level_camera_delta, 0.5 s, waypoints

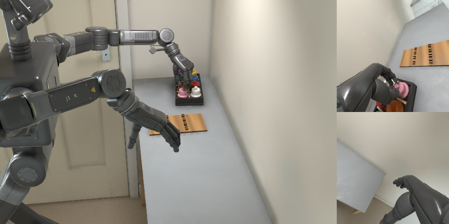R -46 691 940, 0 100 0, 100 0 7, 96, tips 15 -12 123, 21 106 124, 4 106 125, -13 107 122, -28 104 102. L 58 937 1722, 6 100 -8, -71 10 69, 18, tips 16 -30 124, 24 -63 126, 5 -62 125, -10 -43 56, -22 -42 51. Base. Camera 1030, 0 53 85, 100 1 0

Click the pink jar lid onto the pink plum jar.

R500500500 L472431486500500500499t499499500i500500500m501500500r500502508l501503507 B500500500
